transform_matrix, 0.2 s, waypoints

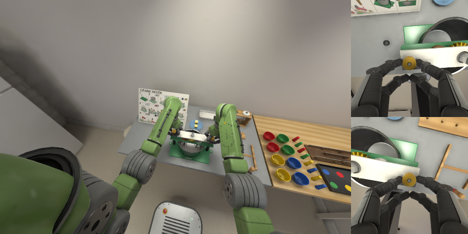R 525 -130 188, 0 0 -100, 22 -97 0, 26, tips 18 -21 147, 18 21 147, -18 7 142, -18 -7 142. L 524 125 188, 0 -1 -100, -9 -100 1, 26, tips 18 20 147, 18 -21 147, -18 -7 143, -18 7 143. Base. Camera 110 17 834, 64 14 -75, 22 -98 0
right matrix: 0.975 0.223 -0.002 0.525 0.223 -0.975 0.003 -0.130 -0.002 -0.003 -1.000 0.188; gripper: 0.026; thumb: 0.018 -0.021 0.147; index: 0.018 0.021 0.147; middle: -0.018 0.007 0.142; ring: -0.018 -0.007 0.142
left matrix: 0.996 -0.088 -0.001 0.524 -0.088 -0.996 -0.005 0.125 0.000 0.005 -1.000 0.188; gripper: 0.026; thumb: 0.018 0.020 0.147; index: 0.018 -0.021 0.147; middle: -0.018 -0.007 0.143; ring: -0.018 0.007 0.143
base: 0.000 0.000 0.000

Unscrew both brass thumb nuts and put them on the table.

right matrix: 0.982 0.189 -0.003 0.525 0.189 -0.982 0.003 -0.130 -0.003 -0.003 -1.000 0.190; gripper: 0.030; thumb: 0.018 -0.022 0.147; index: 0.018 0.022 0.147; middle: -0.018 0.009 0.142; ring: -0.018 -0.009 0.142
left matrix: 0.992 -0.123 -0.002 0.524 -0.123 -0.992 -0.005 0.125 -0.001 0.006 -1.000 0.188; gripper: 0.029; thumb: 0.018 0.022 0.147; index: 0.018 -0.023 0.147; middle: -0.018 -0.008 0.143; ring: -0.018 0.009 0.143
